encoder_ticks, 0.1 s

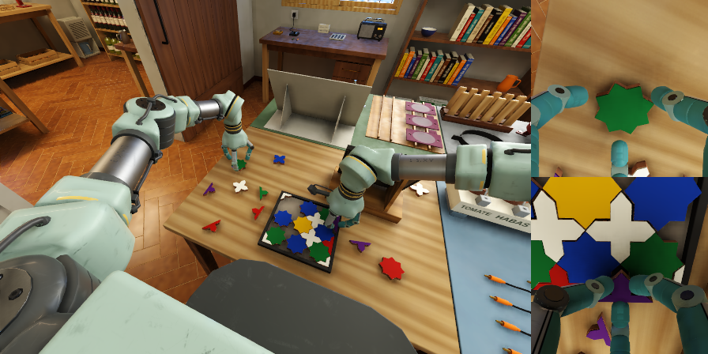R joints 95 13 -118 95 -108 73 -91, 481 -36 44, 0 0 -100, 87 -49 0, 17, tips 0 -15 147, 15 10 147, -14 9 146. L joints 85 36 -108 50 -104 84 -49, 622 375 30, 0 1 -100, 78 -62 0, 67, tips 0 41 146, 36 -21 146, -36 -21 146. Torso joints 367. Base. Head 23 47. Camera 101 33 600, 62 26 -74, 39 -92 0
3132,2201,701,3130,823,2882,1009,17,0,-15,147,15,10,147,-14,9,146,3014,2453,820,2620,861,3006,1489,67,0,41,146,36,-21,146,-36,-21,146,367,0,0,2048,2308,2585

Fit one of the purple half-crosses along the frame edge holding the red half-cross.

3122,2211,707,3128,829,2872,1000,3,0,-6,143,3,1,140,-7,5,142,2999,2447,823,2608,863,2994,1490,58,0,37,146,32,-19,146,-32,-19,146,367,0,0,2048,2308,2585
